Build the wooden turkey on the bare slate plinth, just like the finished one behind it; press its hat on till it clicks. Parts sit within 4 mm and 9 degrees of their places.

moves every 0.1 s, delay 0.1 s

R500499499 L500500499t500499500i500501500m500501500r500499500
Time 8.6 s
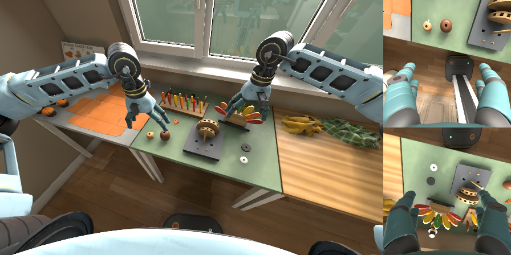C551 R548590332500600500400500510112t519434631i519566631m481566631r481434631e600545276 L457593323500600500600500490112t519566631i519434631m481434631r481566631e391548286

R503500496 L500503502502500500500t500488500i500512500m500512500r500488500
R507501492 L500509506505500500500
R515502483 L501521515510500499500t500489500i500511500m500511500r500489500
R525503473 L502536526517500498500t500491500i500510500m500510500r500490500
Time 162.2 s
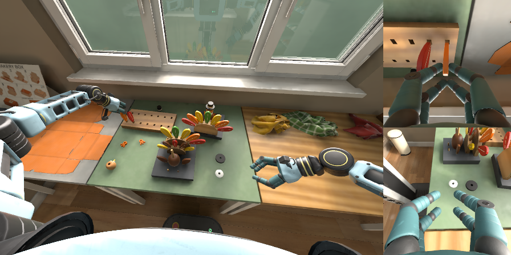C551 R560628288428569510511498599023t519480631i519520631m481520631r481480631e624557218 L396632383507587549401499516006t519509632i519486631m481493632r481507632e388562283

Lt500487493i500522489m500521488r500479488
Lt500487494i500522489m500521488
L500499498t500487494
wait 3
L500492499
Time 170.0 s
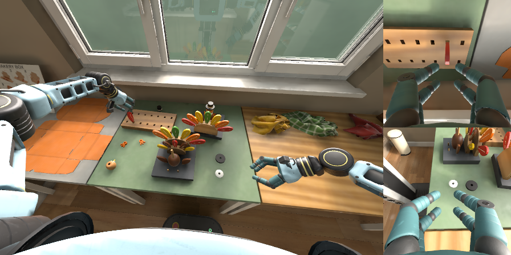C551 R560628288428569510511498599023t519480631i519520631m481520631r481480631e624557218 L407626382506594534401500516028t519522631i519478631m481478631r481522631e395553290

hold
L500508499t500496500i500504500m500505500r500495500
L500516499501501501500
L500520499t500496500i500504500m500505500r500495500
L500517499t500496500i500504500m500505500r500495500
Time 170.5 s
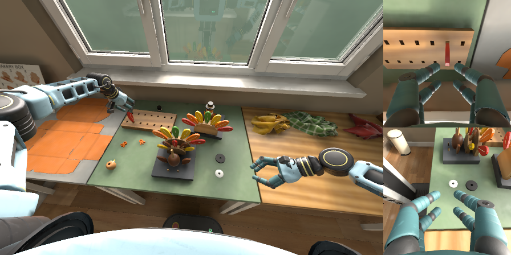C551 R560628288428569510511498599023t519480631i519520631m481520631r481480631e624557218 L407628382506594534401500516023t519519631i519480631m481481631r481519631e395553290

L500511499t500496500i500504500m500505500r500495500
L500505499500500500500t500496500i500504500m500505500r500495500
Lt500496500i500504500m500505500r500495500
Lt500496500i500504500m500505500r500495500
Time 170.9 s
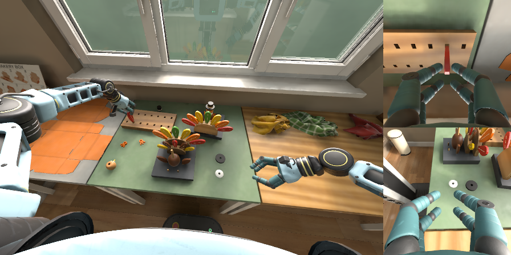C551 R560628288428569510511498599023t519480631i519520631m481520631r481480631e624557218 L407633382505594534401499517014t519515631i519485631m481487631r481513631e396555291

Lt500496500i500504500m500505500r500495500
Lt500496500i500504500m500505500r500495500
Lt500501500i500499500m500505500r500495500
Lt500496498i500507497m500507497r500493497
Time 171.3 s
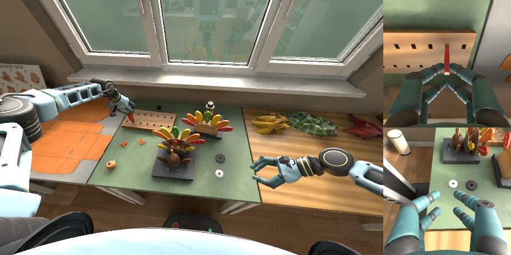C551 R560628288428569510511498599023t519480631i519520631m481520631r481480631e624557218 L407633382505594534401499517007t519511631i519488631m481492631r481508631e396556291

L500500499t500490495i500516492m500514492r500486492
Lt500486493i500522488m500520487r500480487
Li500521490r500481488
Lt500487494m500519489r500481489
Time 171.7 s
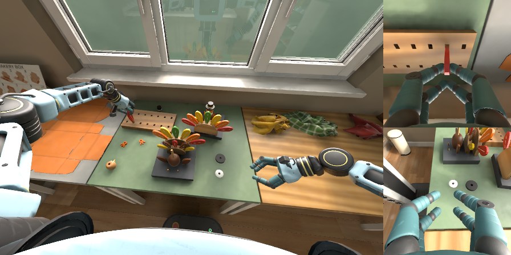C551 R560628288428569510511498599023t519480631i519520631m481520631r481480631e624557218 L407633382505594534401499517004t519509630i519490630m481495630r481505630e396556291

hold
hold
L500491498
L500483498501501500500
L502475494504505499500
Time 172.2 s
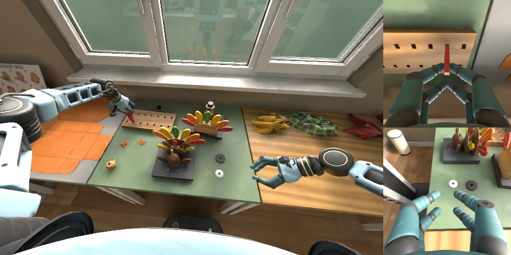C551 R560628288428569510511498599023t519480631i519520631m481520631r481480631e624557218 L407632382505594534401499517003t519509630i519490630m481495630r481505630e396556291

L506474488508510498500
L512480477515521495500
L518489467522531492500
L524498458527540487500
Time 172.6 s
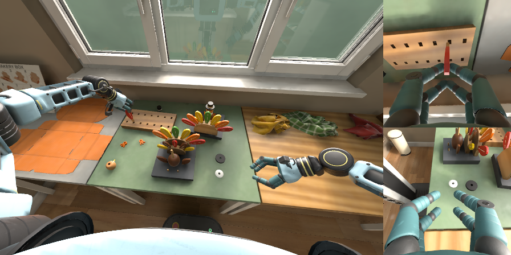C551 R560628288428568510511498599023t519480631i519520631m481520631r481480631e624557218 L409625378512590541404500529003t519509630i519490630m481495630r481505630e390552285

L526503454529544482500
L525506454528545479500
L523506456526544476500
L522506458524544473500
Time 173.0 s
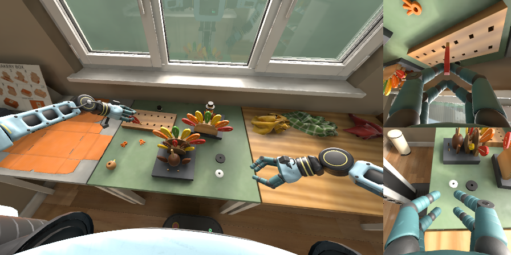C551 R561628288428569510511498599023t519480631i519520631m481520631r481480631e624557218 L419627365549572550427502569003t519509630i519490630m481495630r481505630e378558269

L523505459522544469500
L526505460519545465500
L527505461515544463500
L527507464510540465500
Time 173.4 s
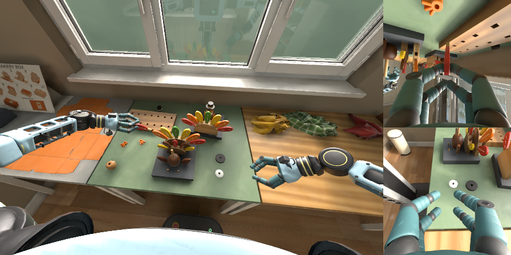C551 R561628288428569510511498599023t519480631i519520631m481520631r481480631e624557219 L427628352586542529468502595003t519509630i519490630m481495630r481505630e378567267

L526507467506535470500
L523507474503527477500
L520506480501519485500
L515505487500511491500
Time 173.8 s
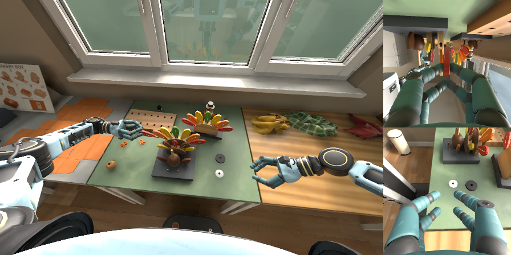C551 R560628288428569510511498599023t519480631i519520631m481520631r481480631e624557218 L434630342599513497503500600003t519509630i519490630m481495630r481505630e391580279

L510503493
L506502496
L504501498
hold
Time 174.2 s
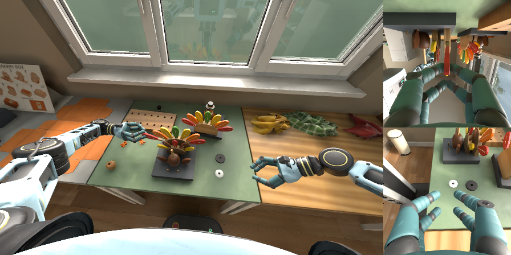C551 R560628288428569510511498599023t519480631i519520631m481520631r481480631e624557218 L437631339599507490510500599003t519509630i519490630m481495630r481505630e397585283

hold
L501500499
hold
Lt500488495i500521489
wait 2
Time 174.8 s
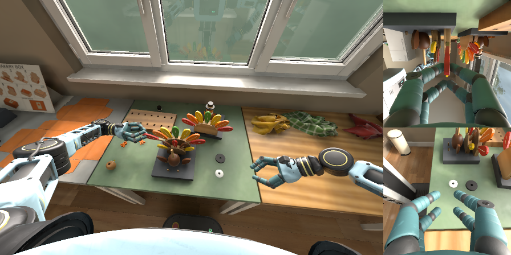C551 R560628288428569510511498599023t519480631i519520631m481520631r481480631e624557218 L438631339599507490510500599003t519509630i519490630m481495630r481505630e397585283

L502497498
L504496497
L505497497
L505499497
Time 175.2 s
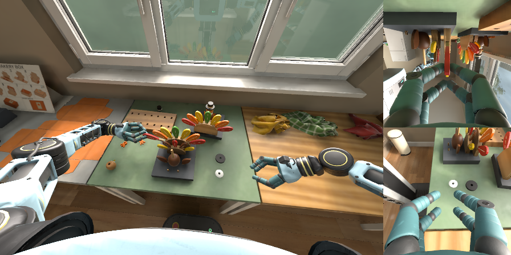C551 R560628288428569510511498599023t519480631i519520631m481520631r481480631e624557218 L439631339599507490510500599003t519510630i519490630m481495630r481505630e396584282

L505501498
L505501498
L506502498
L507502498
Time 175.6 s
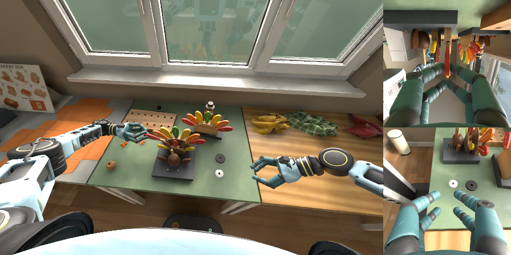C551 R560628288428569510511498599023t519480631i519520631m481520631r481480631e624557218 L440631339599507490510500599003t519510630i519490630m481495630r481505630e395584282

L508504499500501499500
L509505500500502499500
L512506500499502498500
L513506500499502499500
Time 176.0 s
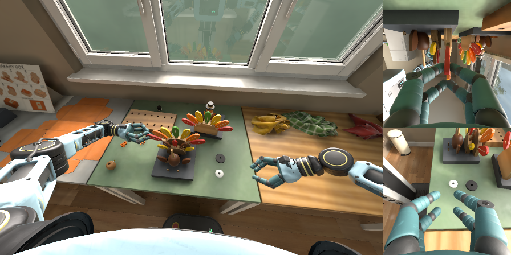C551 R560628288428569510511498599023t519480631i519520631m481520631r481480631e624557218 L442632339599506489511500599003t519510630i519490630m481495630r481505630e397585282

L511505499
hold
hold
hold
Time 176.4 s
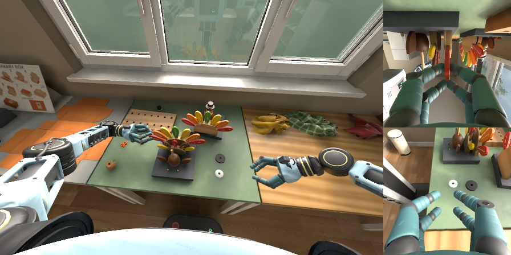C551 R560628288428569510511498599023t519480631i519520631m481520631r481480631e624557218 L446634339599505487513500599003t519510630i519490630m481495630r481505630e400587284

hold
hold
L500499499t500494497i500511495m500510495r500490495
Lt501500500i500499500m500499500r500499500
Lt500502500i500498500m500498500r500502500
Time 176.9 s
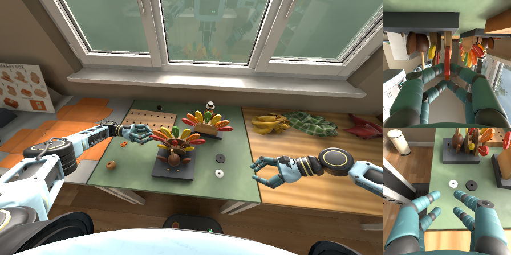C551 R560628288428569510511498599023t519480631i519520631m481520631r481480631e624557218 L446634339599505487513500599004t519510630i519490630m481494630r481506630e400587284

L499498499t500504500i500496500m500496500r500504500
L494495500t500509500i500492500m500489500r500511500
L488488503t500509500i500491500r500511500
L485470510t500505501i500495501m500491501r500509501
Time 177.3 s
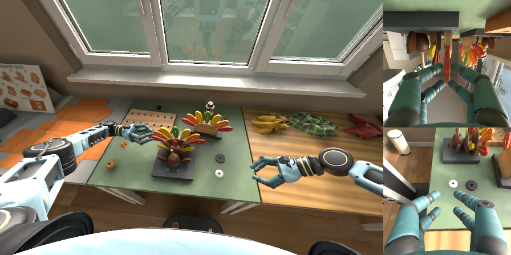C551 R560628288428569510511498599023t519480631i519520631m481520631r481480631e624557218 L445634339599505487513501599017t519517630i519484631m481487630r481513630e400587284

L485451518e489475506
L490433526r500503500
L495424530r500502500
L500426529m500499500
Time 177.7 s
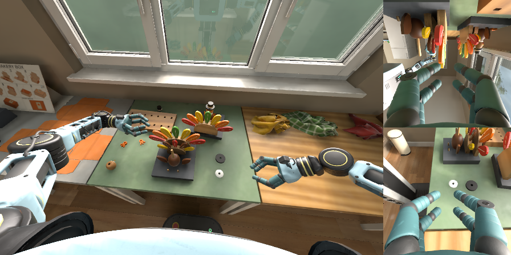C551 R560628288428569510511498599023t519480631i519520631m481520631r481480631e624557218 L441619345599506487513500599024t519520631i519480631m481481631r481519631e397581285

L502434525
L502450519
L501465513
L500480507
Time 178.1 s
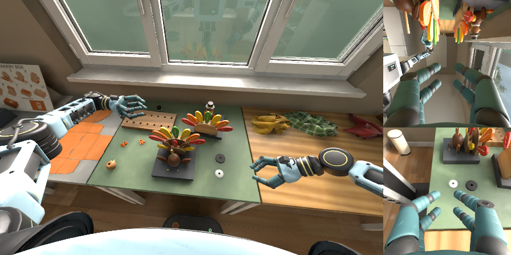C551 R560628288428569510511498599023t519480631i519520631m481520631r481480631e624557218 L441599353599506487513501599024t519520631i519480631m481480631r481520631e396571288

hold
hold
hold
hold
B499499499
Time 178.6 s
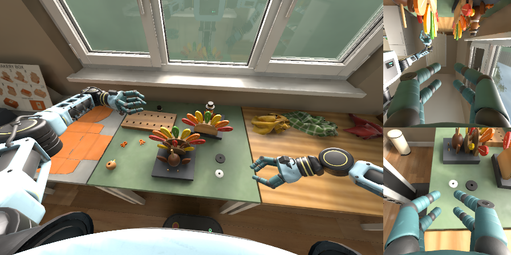C551 R560628288428569510511498599023t519480631i519520631m481520631r481480631e624557218 L441596354599505487513500599024t519520631i519480631m481480631r481520631e396571289

B493494489
B482485472
B469475453
B461469443
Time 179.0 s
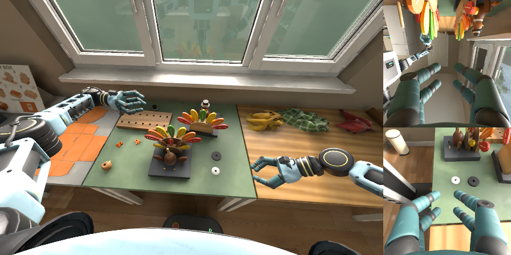C552 R561628287428569509511498599023t519480631i519520631m481520631r481480631e625557219 L442597354599505487513501599024t519520631i519480631m481480631r481520631e396570286

B461469442
B467474451
B479483468
hold
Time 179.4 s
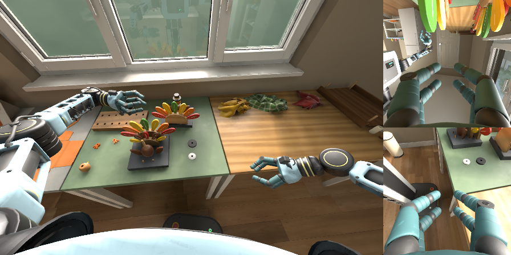C551 R560629289427568510511497599023t519480631i519520631m481520631r481480631e621557223 L440595355599506487513500599024t519520631i519480631m481480631r481520631e392571291

hold
hold
hold
hold
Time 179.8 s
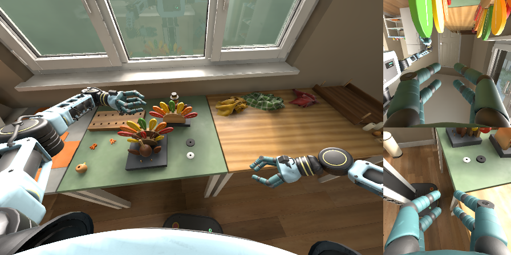C552 R561628288428569509511498599023t519480631i519520631m481520631r481480631e625557217 L441597354599505487513501599024t519520631i519480631m481480631r481520631e398571288

hold
hold
hold
hold
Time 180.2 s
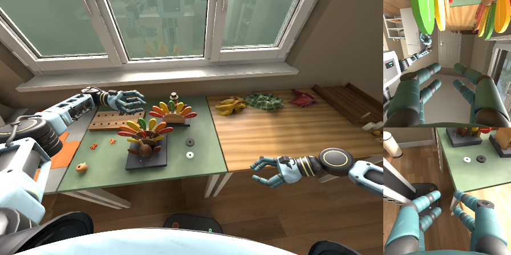C551 R560628288428569510511498599023t519480631i519520631m481520631r481480631e624557218 L441596355599505487513500599024t519520631i519480631m481480631r481520631e396571289

Lt500505501i500495501m500495501r500505501
Lt500518504i500481504m500482504r500518504
Lt500534503i500466503m500466503r500534503
Lt500536499i500461498m500461499r500539499
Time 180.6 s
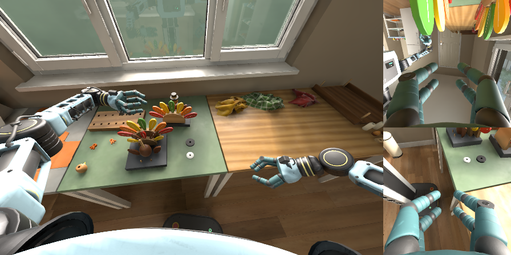C551 R560628288428569510511498599023t519480631i519520631m481520631r481480631e624557218 L441596354599505487513500599046t519532634i519470634m481470634r481530634e396571289

Lt500528496i500470496m500470496r500530496
Lr500517496
hold
hold
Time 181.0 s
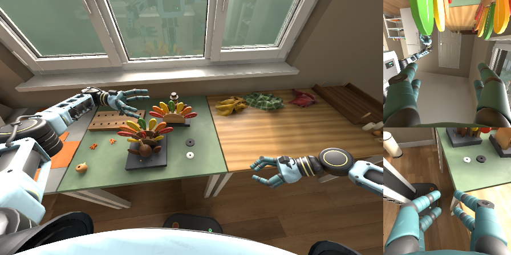C551 R560628288428569510511498599023t519480631i519520631m481520631r481480631e624557218 L441597354599505487513500599112t519565632i519436632m481436632r481564631e396571289

L495502497500498502500t499497500i500502500m500503500r500497500
L489506496501495506500t499488500i500511500m500512500r500488500
L478513492501491511500r500488500
L468519489501486516500t500490499i500510499m500510499r500489499
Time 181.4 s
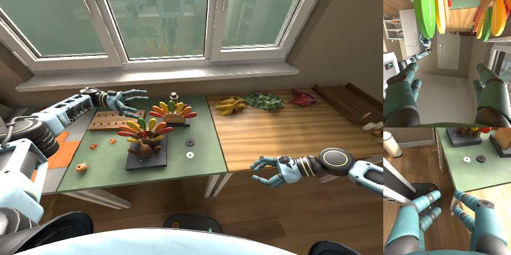C551 R560628288428569510511498599023t519480631i519520631m481520631r481480631e624557218 L439598354599508490510501599101t518558632i519441632m481442632r481558632e395570287

L459525487500482521500t500490499i500509499m500510499r500489499
L452530485498479525500t500489497i500510499m500511497r500489495
L447534484497477528500t500488490i500511494m500512491r500487489
L444536483495476529500t500483483i500512488m500516485r500482483
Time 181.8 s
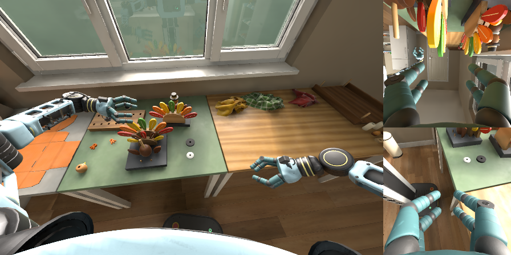C551 R560628288428569510511498599023t519480631i519520631m481520631r481480631e624557218 L427606351595530508491501600076t518544629i519453631m481455630r481544629e383566276

L443538483493475530500t500485485i500517483m500515484r500485485
L442538483491474530500t499489488i500514485m500512487r500489488
L442538483490474529500t499494494i500511489m500508491r500493493
L443538483488474528500t500498497i500507493m500503496r500498497
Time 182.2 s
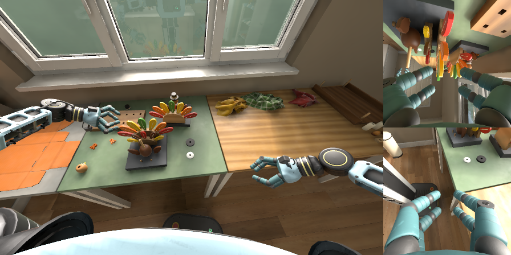C551 R560628288428569510511498599023t519480631i519520631m481520631r481480631e624557218 L409619347576559528465502594040t518527611i519471614m481472613r481527612e374561261

L443538484486475527500t500498498i500502497m500502497r500498498
L443538485483474526500t500499499i500502498m500502499
L443539486481474525500t500498499i500503499m500503498r500497498
L443539486479474524500t500499500i500500499m500501500r500499500
